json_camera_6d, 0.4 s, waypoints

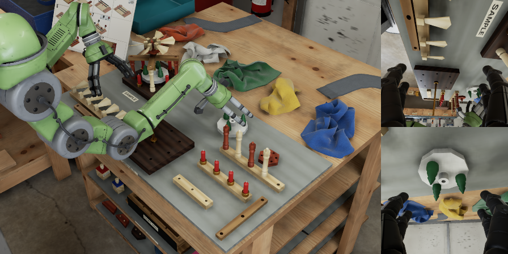R 145 -64 1517, 56 38 74, -52 -54 67, 124, tips 18 -70 147, 18 70 147, -18 70 147, -18 -70 147. L -268 -151 1557, 39 87 29, 67 -49 56, 126, tips 18 74 147, 18 -74 147, -18 -74 147, -18 74 147. Base. Camera 1885, -2 -77 -64
{"right": {"position": [0.145, -0.064, 1.517], "rotation": [-0.648, 0.755, 0.104, -0.516, -0.535, 0.669], "gripper": 0.124, "thumb": [0.018, -0.070, 0.147], "index": [0.018, 0.070, 0.147], "middle": [-0.018, 0.070, 0.147], "ring": [-0.018, -0.070, 0.147]}, "left": {"position": [-0.268, -0.151, 1.557], "rotation": [-0.630, 0.022, 0.776, 0.670, -0.490, 0.557], "gripper": 0.126, "thumb": [0.018, 0.074, 0.147], "index": [0.018, -0.074, 0.147], "middle": [-0.018, -0.074, 0.147], "ring": [-0.018, 0.074, 0.147]}, "base": [0.000, 0.000, 0.000]}

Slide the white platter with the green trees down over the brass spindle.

{"right": {"position": [0.154, -0.020, 1.556], "rotation": [-0.615, 0.777, 0.139, -0.523, -0.533, 0.665], "gripper": 0.124, "thumb": [0.018, -0.071, 0.147], "index": [0.018, 0.070, 0.146], "middle": [-0.018, 0.070, 0.147], "ring": [-0.018, -0.070, 0.147]}, "left": {"position": [-0.269, -0.151, 1.557], "rotation": [-0.630, 0.022, 0.777, 0.670, -0.490, 0.557], "gripper": 0.126, "thumb": [0.018, 0.074, 0.147], "index": [0.018, -0.074, 0.147], "middle": [-0.018, -0.074, 0.147], "ring": [-0.018, 0.074, 0.147]}, "base": [0.000, 0.000, 0.000]}
